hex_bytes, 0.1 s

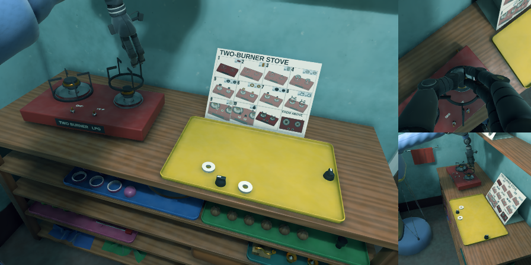R -226 431 992, 21 97 10, 55 -3 -83, 0, tips 0 -11 176, 15 9 177, -15 10 178. Base. Camera 677, 3 61 79, 100 -5 0

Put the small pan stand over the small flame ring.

7E57F1872800800800FFF800800800800800800800800800800800800
